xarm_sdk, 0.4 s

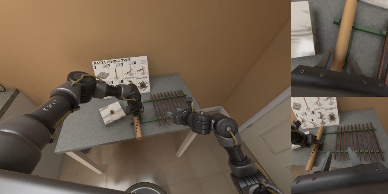R 534 -96 187, 66 39 -64, 51 -86 0, 51. L 597 151 36, 35 12 -93, 33 -95 0, 54. Base. Head 8 48. Camera 128 11 745, 66 9 -74, 14 -99 0
right.set_servo_cartesian([533.8, -96.4, 187.2, 179.8, -49.9, 30.9])
right.set_gripper_position(393)
left.set_servo_cartesian([596.7, 150.6, 36.4, 179.9, -21.7, 19.0])
left.set_gripper_position(416)
base.move(0.0, 0.0, 0.0)
head.move(7.9, 48.1)

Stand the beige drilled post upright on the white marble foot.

right.set_servo_cartesian([533.7, -96.2, 187.3, 179.8, -49.9, 30.9])
left.set_servo_cartesian([597.0, 150.5, 33.6, 179.8, -21.7, 19.1])
left.set_gripper_position(107)
base.move(-0.2, 0.0, 0.0)
